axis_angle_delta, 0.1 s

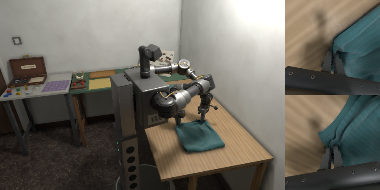R 317 2 31, 8 -9 -99, 60 -79 12, 8. L 509 -38 30, -11 -7 -99, -85 -51 13, 8. Base. Camera -413 -1165 1044, 31 82 -48, 93 -37 -4

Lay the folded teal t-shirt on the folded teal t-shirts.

right position: 0.0 -0.2 1.3; rotation: -0.84 -0.18 -0.52 0.1
left position: -0.1 -0.3 1.3; rotation: 0.72 0.68 -0.13 0.1; gripper: 0.8
base: 0.0 0.0 0.0
